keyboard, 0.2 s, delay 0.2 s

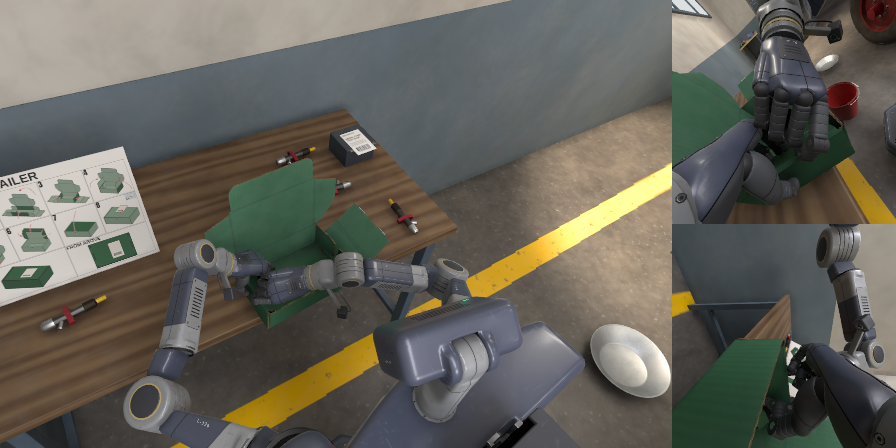R -82 1008 648, -55 66 51, -76 -13 -64, 30, tips 16 16 107, 16 77 107, 6 44 74, -10 40 66, -21 39 60. L -109 1028 663, 6 100 4, -83 8 -55, 42, tips 15 -18 124, 20 -74 125, 4 -77 126, -13 -71 122, -27 -74 109. Base. Camera 1085, 7 75 65, 100 -9 0

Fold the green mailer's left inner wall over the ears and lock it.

R> r4 s1 x1 index 0 1 0 L> f8 s1 k3 e1 j5 x20 index 0 2 0 middle 0 1 0 ring 0 2 -1 little 0 2 0
